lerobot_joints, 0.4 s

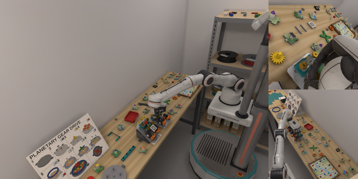R joints -61 61 42 -73 128 85, 485 529 69, -1 0 -100, 34 -94 0, 0, tips 30 58 152, 27 73 157, 9 64 89, -14 61 80, -31 60 72. Torso joints 505. Base. Camera -58 1421 1004, 54 -65 -54, -80 -60 -8
{"j1.pos": -60.8, "j2.pos": 60.8, "j3.pos": 41.7, "j4.pos": -73.0, "j5.pos": 127.8, "j6.pos": 85.2, "grip.pos": 0, "thumb_x.pos": 30.2, "thumb_y.pos": 57.9, "thumb_z.pos": 151.5, "index_x.pos": 26.8, "index_y.pos": 73.4, "index_z.pos": 156.8, "middle_x.pos": 9.5, "middle_y.pos": 64.0, "middle_z.pos": 88.7, "ring_x.pos": -14.1, "ring_y.pos": 61.3, "ring_z.pos": 79.6, "little_x.pos": -31.3, "little_y.pos": 59.7, "little_z.pos": 72.3, "t1.pos": 504.5, "forward.pos": 0.0, "left.pos": 0.0, "turn_left.pos": 0.0}

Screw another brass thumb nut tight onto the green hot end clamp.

{"j1.pos": -60.8, "j2.pos": 60.8, "j3.pos": 41.7, "j4.pos": -73.1, "j5.pos": 127.7, "j6.pos": 85.2, "grip.pos": 0, "thumb_x.pos": 27.9, "thumb_y.pos": 75.0, "thumb_z.pos": 144.1, "index_x.pos": 31.5, "index_y.pos": 53.3, "index_z.pos": 143.3, "middle_x.pos": 9.5, "middle_y.pos": 64.0, "middle_z.pos": 88.6, "ring_x.pos": -14.3, "ring_y.pos": 61.7, "ring_z.pos": 79.3, "little_x.pos": -30.3, "little_y.pos": 59.0, "little_z.pos": 72.5, "t1.pos": 504.4, "forward.pos": 0.1, "left.pos": 0.0, "turn_left.pos": 0.0}
